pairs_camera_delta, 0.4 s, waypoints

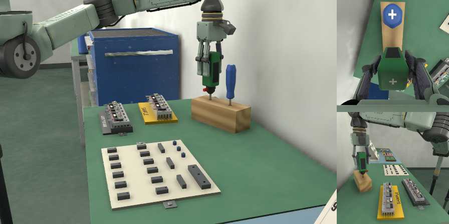R 135 -137 1080, 1 95 30, -77 20 -61, 55. Base. Camera 1130, -1 -95 -30

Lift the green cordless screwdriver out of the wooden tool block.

position x=+0 y=+15 z=+5 rotation rx=-0.1 ry=+0.0 rz=-0.1
